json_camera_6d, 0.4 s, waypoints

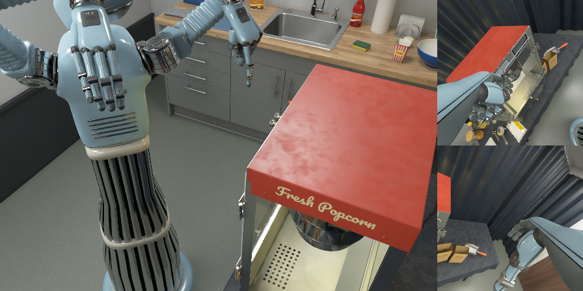R -219 -123 817, 0 76 65, 30 62 -72, 108, tips 16 23 126, 25 155 127, 7 155 127, -11 156 122, -28 156 103. L 49 -240 1134, -27 52 81, -61 -75 28, 0, tips 34 -119 85, 32 -166 127, 6 -62 69, -9 -58 63, -22 -57 57. Camera 2080, 0 -76 -65
{"right": {"position": [-0.219, -0.123, 0.817], "rotation": [0.954, -0.199, 0.223, 0.299, 0.623, -0.723], "gripper": 0.108, "thumb": [0.016, 0.023, 0.126], "index": [0.025, 0.155, 0.127], "middle": [0.007, 0.155, 0.127], "ring": [-0.011, 0.156, 0.122], "little": [-0.028, 0.156, 0.103]}, "left": {"position": [0.049, -0.240, 1.134], "rotation": [-0.746, 0.415, -0.521, -0.607, -0.746, 0.275], "gripper": 0.000, "thumb": [0.034, -0.119, 0.085], "index": [0.032, -0.166, 0.127], "middle": [0.006, -0.062, 0.069], "ring": [-0.009, -0.058, 0.063], "little": [-0.022, -0.057, 0.057]}}

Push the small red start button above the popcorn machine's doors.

{"right": {"position": [-0.219, -0.124, 0.817], "rotation": [0.954, -0.199, 0.223, 0.299, 0.623, -0.723], "gripper": 0.108, "thumb": [0.016, 0.023, 0.126], "index": [0.025, 0.155, 0.127], "middle": [0.007, 0.155, 0.127], "ring": [-0.011, 0.156, 0.122], "little": [-0.028, 0.156, 0.103]}, "left": {"position": [0.046, -0.241, 1.134], "rotation": [-0.747, 0.411, -0.522, -0.600, -0.754, 0.266], "gripper": 0.000, "thumb": [0.035, -0.120, 0.086], "index": [0.032, -0.166, 0.127], "middle": [0.006, -0.062, 0.068], "ring": [-0.009, -0.058, 0.062], "little": [-0.021, -0.057, 0.057]}}
